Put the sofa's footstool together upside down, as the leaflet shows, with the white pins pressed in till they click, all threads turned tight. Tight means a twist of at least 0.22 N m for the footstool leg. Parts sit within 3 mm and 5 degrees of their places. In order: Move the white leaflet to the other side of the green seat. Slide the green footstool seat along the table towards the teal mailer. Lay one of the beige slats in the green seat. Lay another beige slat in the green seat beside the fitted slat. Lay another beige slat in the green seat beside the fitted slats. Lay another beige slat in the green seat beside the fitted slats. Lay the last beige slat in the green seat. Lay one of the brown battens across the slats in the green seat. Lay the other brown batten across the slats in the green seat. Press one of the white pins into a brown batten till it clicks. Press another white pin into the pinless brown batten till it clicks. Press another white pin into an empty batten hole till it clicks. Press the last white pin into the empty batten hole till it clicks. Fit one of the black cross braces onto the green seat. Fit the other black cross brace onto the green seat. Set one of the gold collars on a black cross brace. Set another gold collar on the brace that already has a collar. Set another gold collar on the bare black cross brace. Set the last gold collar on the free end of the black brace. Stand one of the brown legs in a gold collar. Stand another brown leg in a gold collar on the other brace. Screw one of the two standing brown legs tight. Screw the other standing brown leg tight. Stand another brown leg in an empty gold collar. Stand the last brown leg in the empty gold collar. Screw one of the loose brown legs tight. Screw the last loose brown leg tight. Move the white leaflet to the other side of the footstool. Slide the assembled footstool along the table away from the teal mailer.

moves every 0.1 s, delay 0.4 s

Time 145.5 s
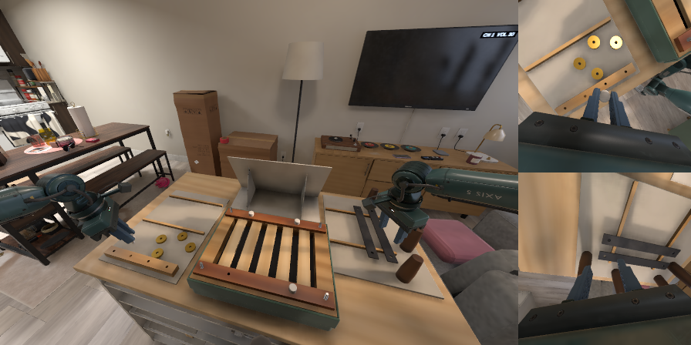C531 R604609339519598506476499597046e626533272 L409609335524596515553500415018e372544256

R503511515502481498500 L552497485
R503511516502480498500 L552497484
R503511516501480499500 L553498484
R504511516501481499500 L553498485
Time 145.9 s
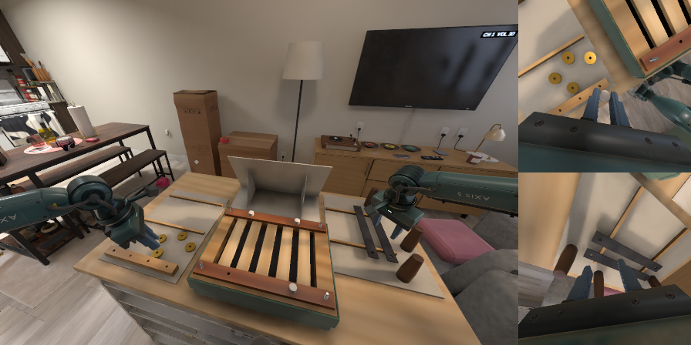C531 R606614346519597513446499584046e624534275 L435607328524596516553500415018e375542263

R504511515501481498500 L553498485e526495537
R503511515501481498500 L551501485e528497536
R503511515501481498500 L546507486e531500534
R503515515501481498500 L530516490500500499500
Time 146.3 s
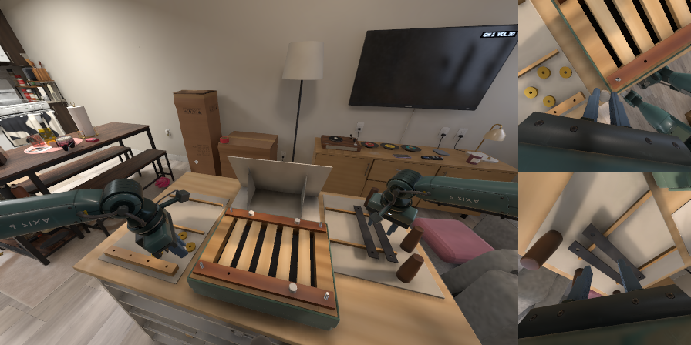C531 R607618352516597519427499568046e623536277 L454606322524596516553501415018e379542273

R503518514502481499500 L514520496
R502524510501486499500 L503516499
R501524506501492499500
R500516503
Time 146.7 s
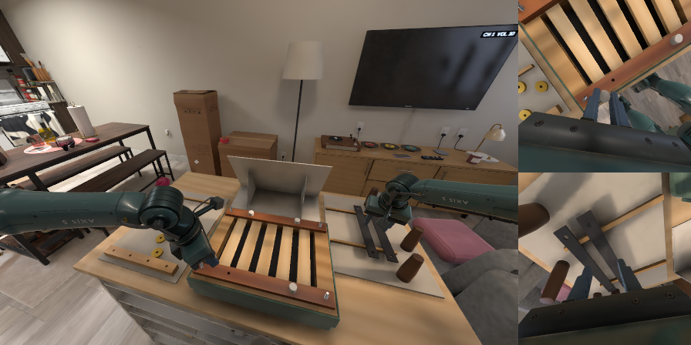C531 R609623358513596524411501545046e622539280 L476606316524596515553500415018e391541288

R500506501500499500500
R500500500
hold
hold
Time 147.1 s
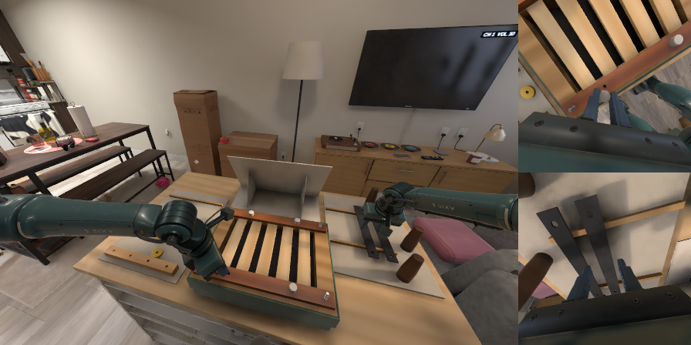C531 R610632363509596527403502526046e619545283 L479613315525595516553500415018e394544290

hold
L505502503
L510503505500500501500
L510506504
L505508502
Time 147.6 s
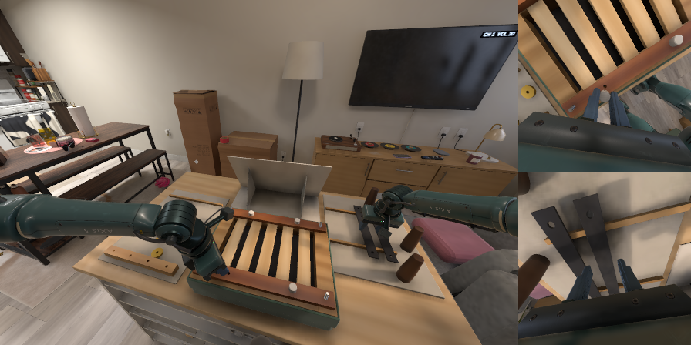C531 R610633363509596527403502525046e619546283 L479612315525595516553500415018e394544290

L501510500
L499509500
L500506500
hold
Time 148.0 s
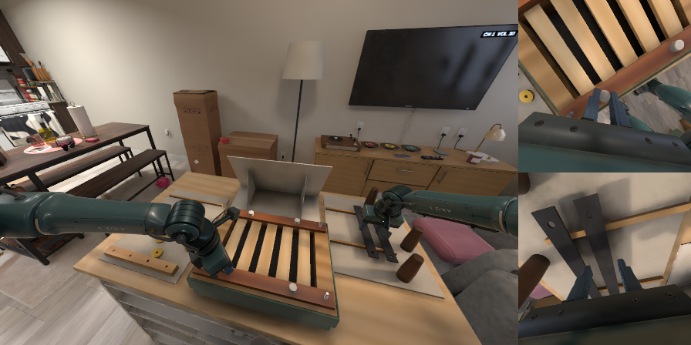C531 R610633363509596527403502525046e619545283 L482615316524596516553501415018e397545293

hold
L500508500
L500514500
L500517500
L500516500
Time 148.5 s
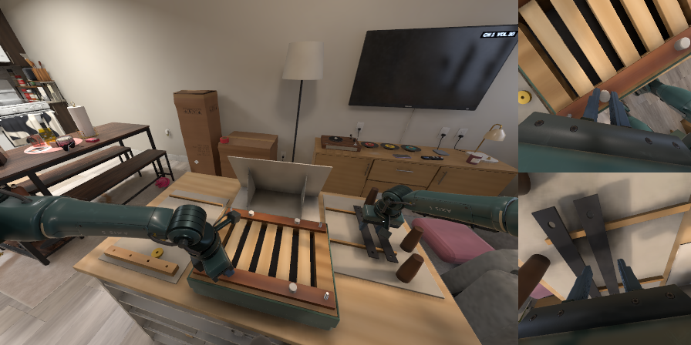C531 R610633363509596528403502525046e619546284 L482617317524596516553501415018e398546294

L500517500499500500500
hold
hold
R501511502 L500506500
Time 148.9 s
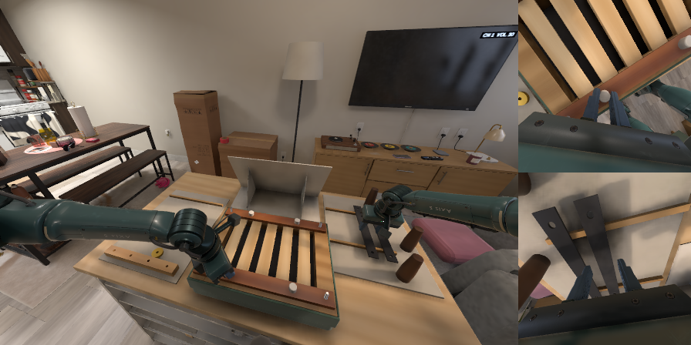C531 R610633363509596528403502525046e619546284 L482620317525595517553501415018e398549294

R501520503 L500500500e503496502
R500522502 L500499500
R499516501
R500509500
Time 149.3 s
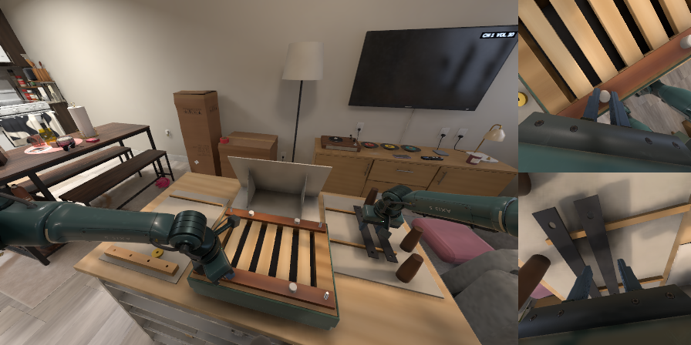C531 R610634364509596528403501525046e619546284 L482620317525595517553501415018e398549294

hold
hold
R500500500500500500460 L500499500500500500510
R500500500500500500460
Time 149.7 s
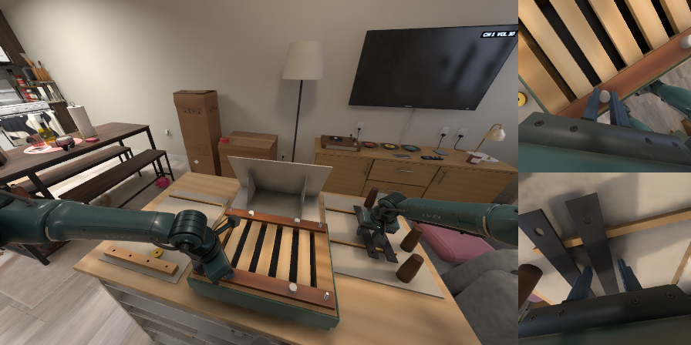C531 R610642364509596527403502525046e616550286 L482620317525596516553500415018e398548294

R500500500500500500460
hold
hold
hold
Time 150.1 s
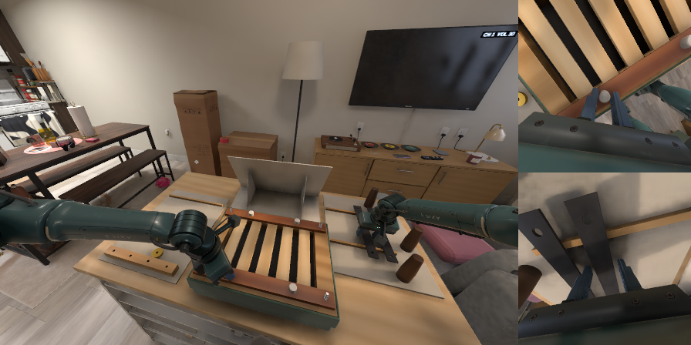C531 R610642364509596527403502525046e616550286 L482620317525596516553500415027e398548294

R500500500500500500464
hold
hold
hold
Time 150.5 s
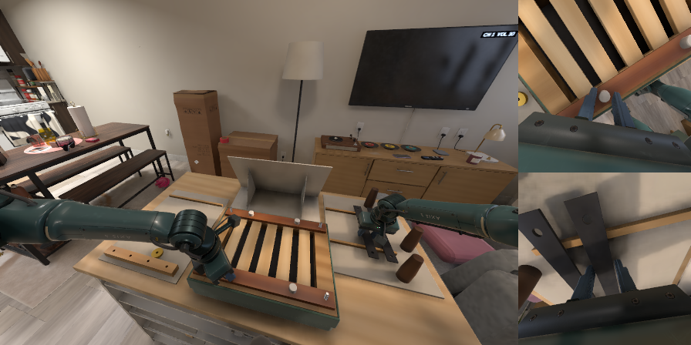C531 R610642364509596527403502525033e616550286 L482620317525596516553500415028e398548294

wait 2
R500486500 L499486500
R500470500 L495473502
R500454500 L480470509499500502500
R500448499e509474489 L465476516498500503522
R500444500e508473489 L455482521498500503500
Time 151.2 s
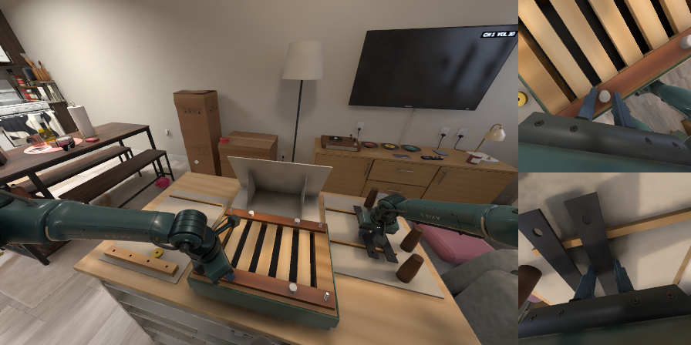C531 R610642364509596527403502525031e616550286 L482620316524596515553500415028e398548294

R500444500 L451487522498501503500
R501445500 L450489523498501503500
R501445500 L451489523498500504500
R500445500 L451490523498500504500e488495484
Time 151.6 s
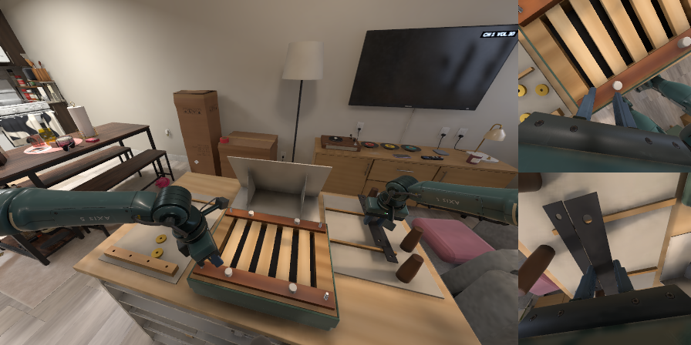C531 R610619364509596527403501525031e621539281 L470607322522597514553500415040e390541286

R497445500 L451489523498501504500e491495487
R488449499 L450489523499501503500e494495490
R476456496 L451490522499500504500
R462469494 L451489523498500504500
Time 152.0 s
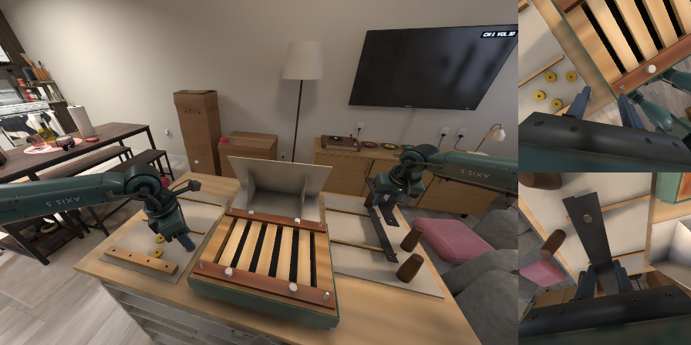C531 R610599364508596527403501525031e623533277 L451603330518598511552500415050e384540279

R452484492500499500500 L451490523498500504500
R447495492e488488510 L451492523498501503500
R445499492e485488512 L455496520498501503500
R445500491e483489514 L469508514499500503500
